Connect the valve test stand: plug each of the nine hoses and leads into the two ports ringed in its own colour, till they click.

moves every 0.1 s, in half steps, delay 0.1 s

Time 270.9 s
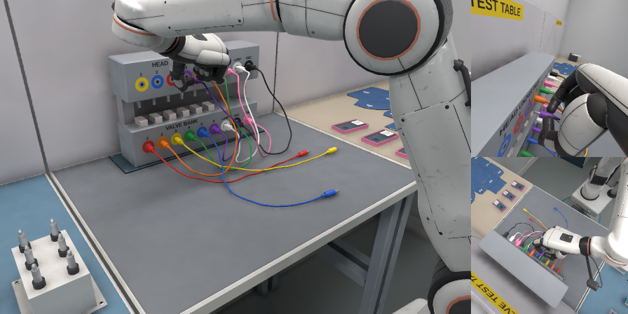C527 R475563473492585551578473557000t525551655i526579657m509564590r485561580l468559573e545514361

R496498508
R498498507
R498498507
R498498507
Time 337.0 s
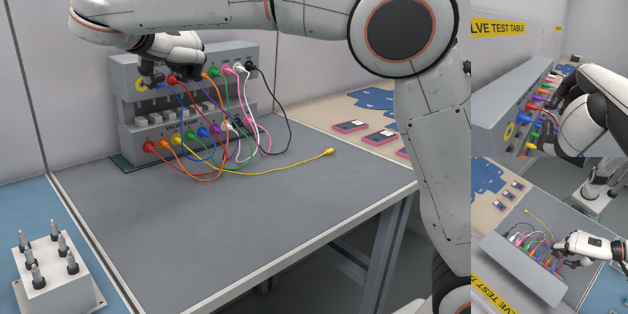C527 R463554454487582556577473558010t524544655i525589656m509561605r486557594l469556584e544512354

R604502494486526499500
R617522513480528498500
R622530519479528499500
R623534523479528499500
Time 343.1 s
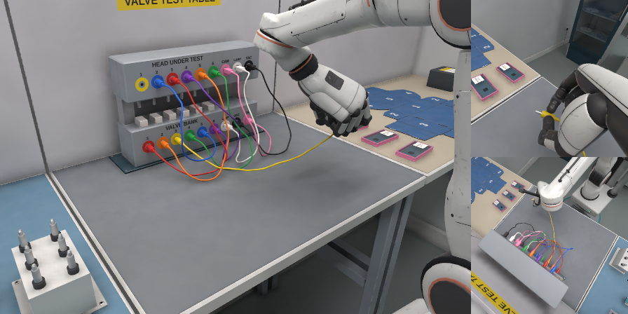C527 R562586458515591539589505454000t525551654i526579656m509564589r486561580l469559572e568507359

R472434391488484507500t501508496i501492496
R462436394487482506500
R453438396485478504500t501509496
R440442402487474500500
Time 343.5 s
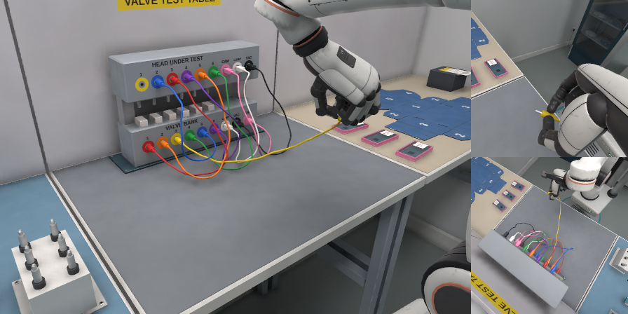C527 R554571434505594534594507467000t525552654i526579656m509564589r486561580l469559572e579503339

R428444409489470499500
R412450422491466495500
R398456433495462491500
R384464453498458488500
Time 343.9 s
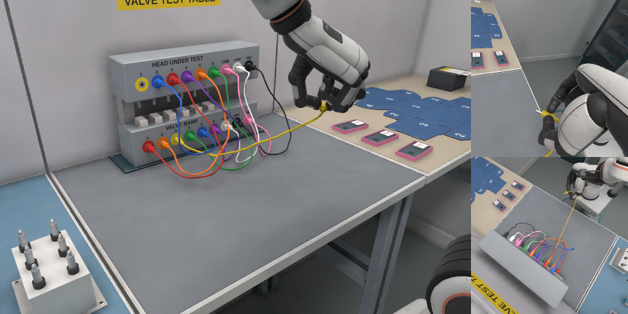C527 R537559415500596529599503490000t525552654i526579656m509564589r486561580l469559572e586504333

R377472474503456487500
R370484496507456486500
R369494514510456487500
R372500533513458487500
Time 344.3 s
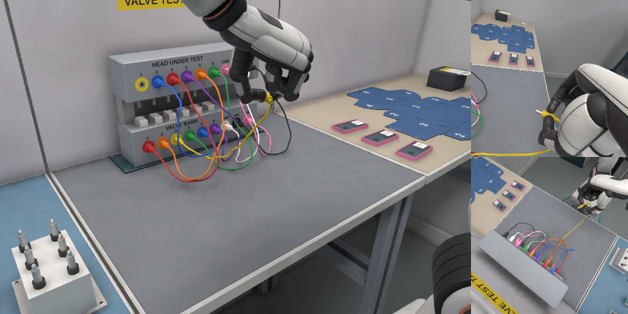C527 R510554411501595532597491522000t525552654i526579656m509564589r486561580l469559572e576503339

R376504548515462490500
R383510560515466493500
R387516570515468496500
R396518578513472497500
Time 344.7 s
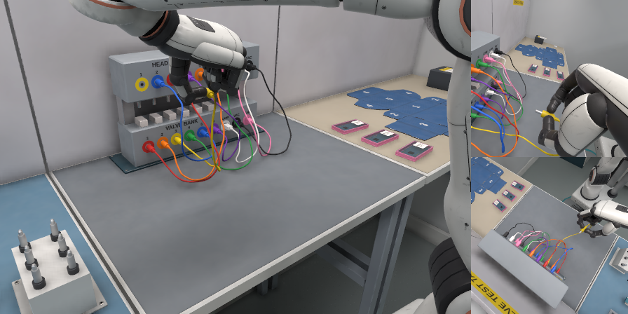C527 R483555422501591541587479545000t525552654i526579657m509564589r486561580l469559572e558506345

R403520583511476501500
R409522591510478502500
R417522592508482501500
R436520579506488501500
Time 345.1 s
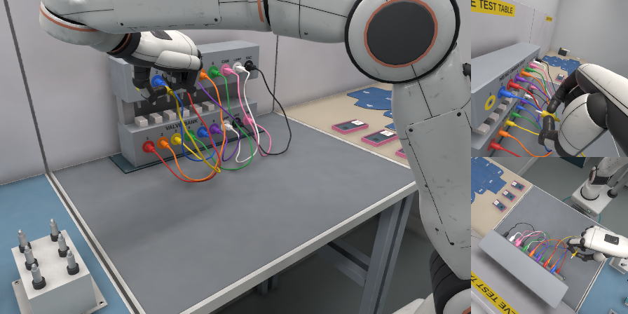C527 R462560441496589546578474556000t525552654i526579657m509564589r486561580l469559572e541513352

R454516561504492502500
R474508537505494503500
R487502519
R494500508
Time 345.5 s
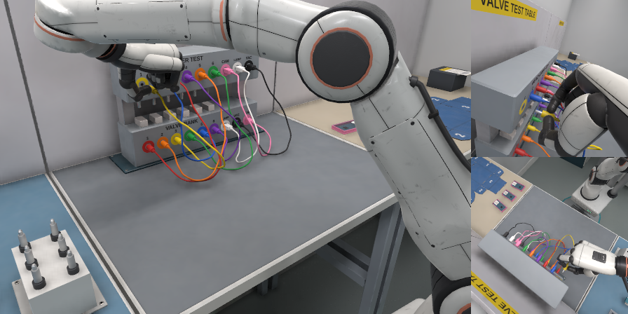C527 R453563452494588548576472559000t525552654i526579657m509564589r486561580l469559572e531521359

R498500504t501506497i501494497m500500499
Rt501504499i501496499
R503498500m500500501
Ri501496498
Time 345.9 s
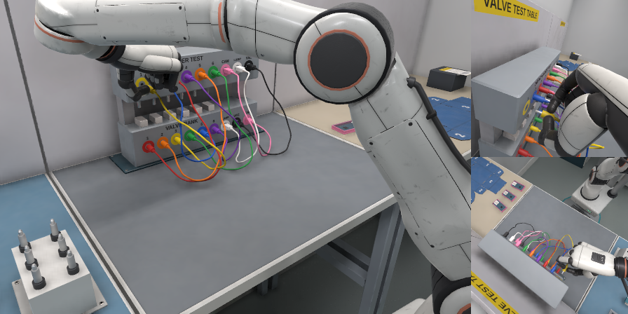C527 R452563453494587549575472560000t525552655i526579657m509564589r486561580l469559572e530521359

Rl500500501
hold
hold
R503498500
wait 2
R499496508495504497500
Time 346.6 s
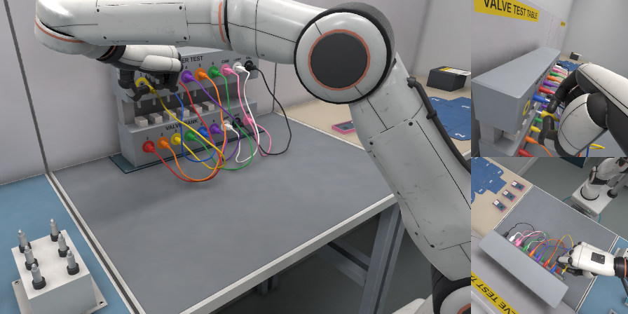C527 R452563454493587549575472560000t525551655i526579657m509564590r486561580l469559573e530521359

R494494515489506493500
R490498516491504495500t501505498
R493498514496502498500t501506497i501495497l501500500
R495498509t501505498i500496498m500500499
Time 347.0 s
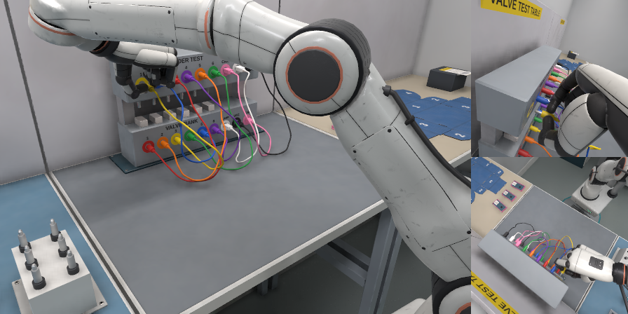C527 R451563456498590544576473559000t525552655i526579657m509564590r486561580l469559573e525527363

R498498507t501504498
R498498507m499500500
R498496507m500500501
hold
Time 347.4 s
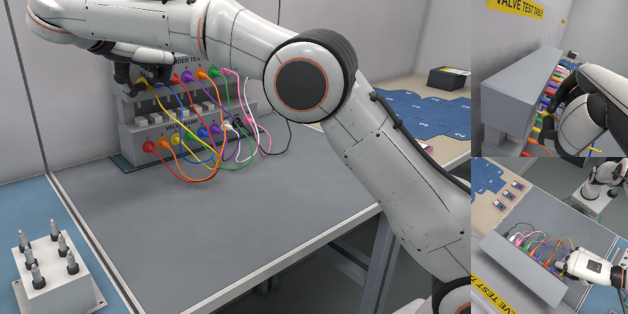C527 R449563458498590543576473559000t525552655i526579657m509564589r486561580l469559573e522530364

Rt501505498
Rt501504498
hold
R503498497
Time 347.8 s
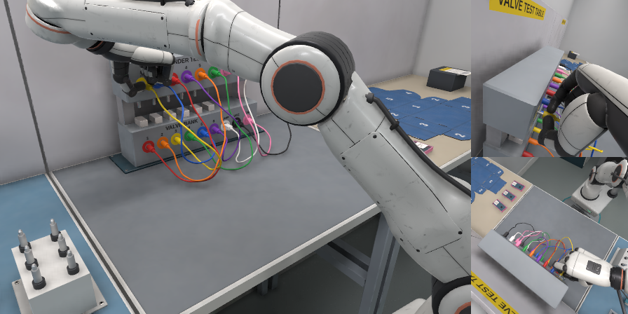C527 R449563458498590543576473559000t525552655i526579657m509564590r486561580l469559573e522530365

R508498494
R512498490
R513496487
R511498488
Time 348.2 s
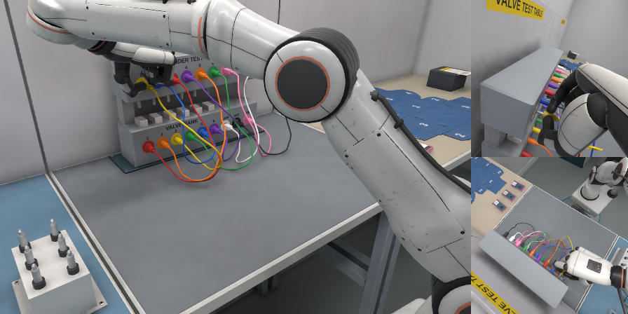C527 R450563457498590544576473559000t525552655i526579657m509564590r486561580l469559573e523529364

R508498491
hold
hold
hold
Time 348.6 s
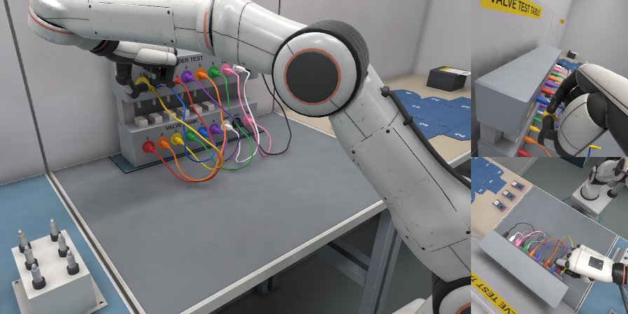C527 R451563456498590544576473559000t525552655i526579657m509564590r486561580l469559573e525527363

R500498503497502500500
R495498507
R494498508
R495496507500500500500
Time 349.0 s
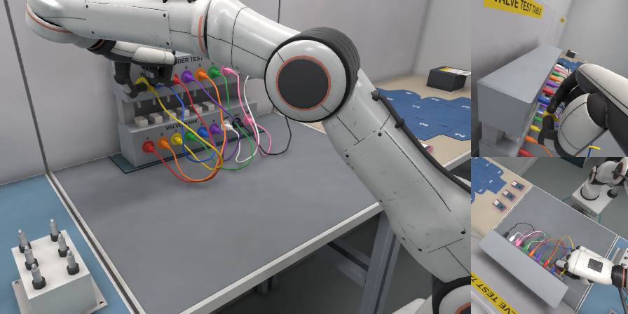C527 R450563456499591542577474559000t525552655i526579657m509564590r486561580l469559573e523529364

R497498505
R498498507
R498496507
R498498507500500500500
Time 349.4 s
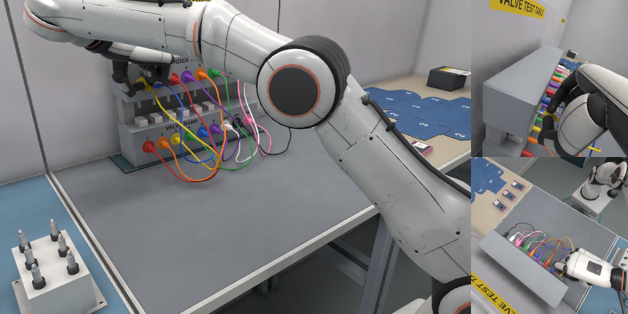C527 R449563458499591542577474559000t525552655i526579657m509564590r486561580l469559573e521532365

R500498503
Rt501505498
Ri501495497
Rt501507497i501494497m500500499
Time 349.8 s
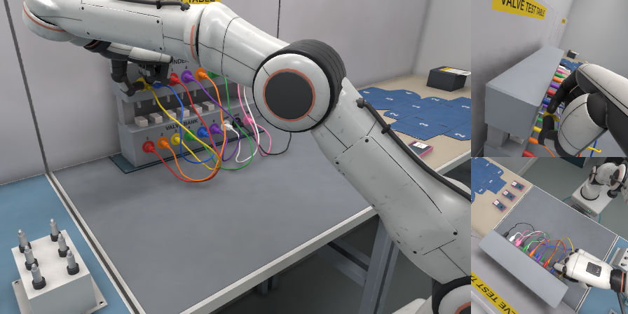C527 R448563459499591542577474559000t525552655i526579657m509564590r486561580l469559573e520533366

Rt501509496i501492496
R501498502t502515493i503487493m500500501r500500501
R500498503t503520490i504482489m500500501
R500498503r499500500
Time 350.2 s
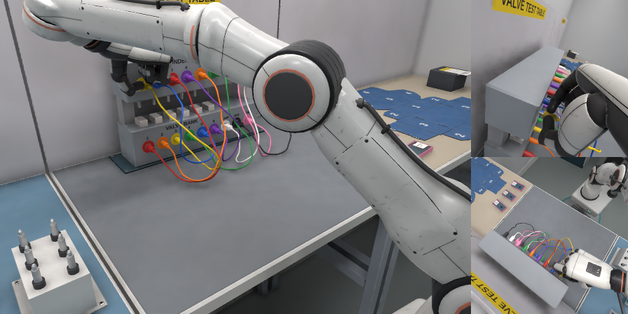C527 R448563459499591542577474559000t524552655i526579657m509564590r486561580l469559573e520533366

R499498506t504520489i504481488m500500499
R498498507r500500499l500500499
R498498507
hold
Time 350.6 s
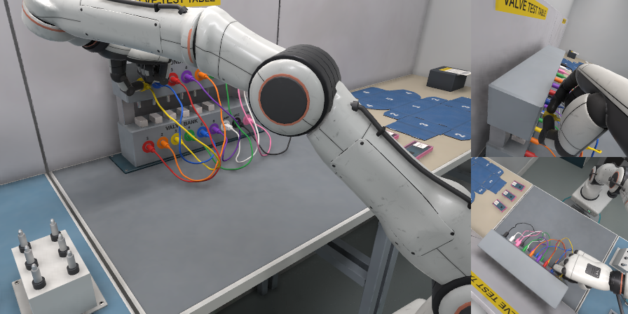C527 R447563459499591542577474559000t524553655i526579657m509564590r486561580l469559573e518535367

hold
R503498500t503515493i503485492
Rt501505498i501495498
R504498499t500499500i500501500
hold
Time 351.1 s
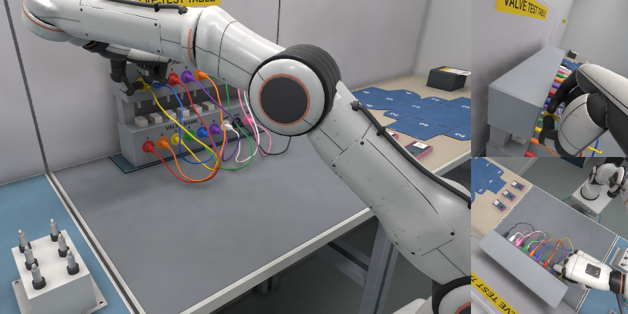C527 R447563460499591542577474559000t524552655i526579657m509564589r486561580l468559572e518535367

R505498496501500502500t500498500i500502500
R508500494505498503500t500497500i500503500
R514500486511496507500t500497500i499503500
R521502478515496511500t500502500i500498500m500498511r500497509l501497508
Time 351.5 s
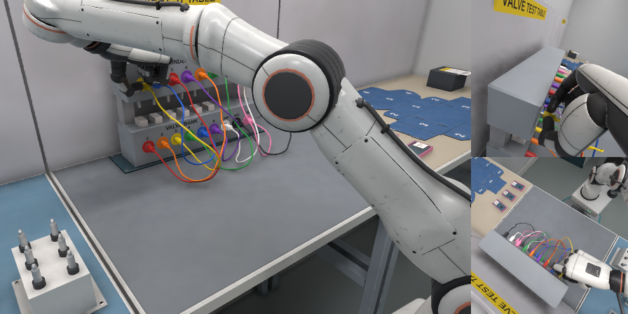C527 R448563459498590544577474559002t524550655i526582657m509564589r486561580l468559572e520532365

R521502475517496514500t500506500i500495500m499498516r500496514l502496513
R519502476519494513500t500506500i501494500
R513502484512496508500t500505500i501494500
Rt500504500i501495500
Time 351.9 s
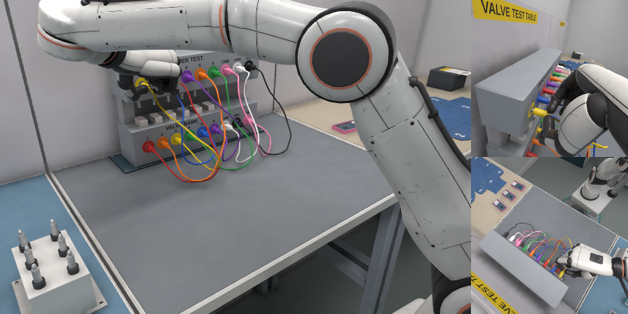C527 R451564455488583555577473558000t524554655i526579657m509561604r486557593l470555584e532520358

R501496502t500504500i500495499
R500494503t500501499i500497498
R497496505t501504497i501494496m500500499r500501498l500501498
R494498508i501494497m500500497r500501497l500501497
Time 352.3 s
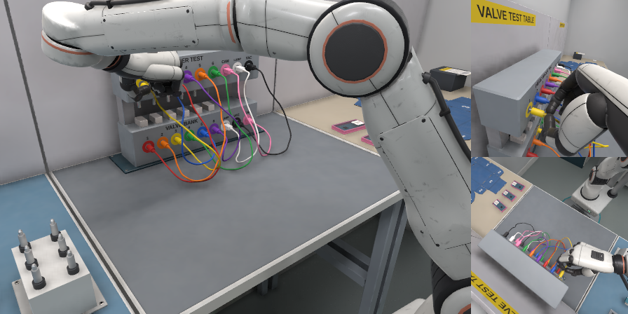C527 R451564455487582556577473558000t523556656i526576658m509562605r486557594l470555585e533519357

R490498510t502505498
R489498515m500500497r500500498l500500498
R489496515i501493497
R490496516t502506498m500500498r500500498l501500498
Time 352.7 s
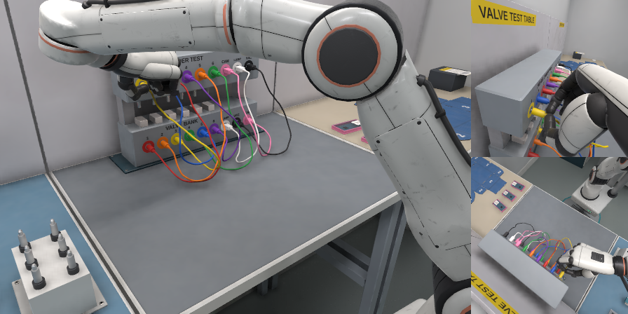C527 R450563455487582556578473557000t523556655i526576657m509562602r486558591l470556582e532520358

R493496511
Rt502507497i502491496m500500498
hold
Rt502508496i502490495r500501499l500501499
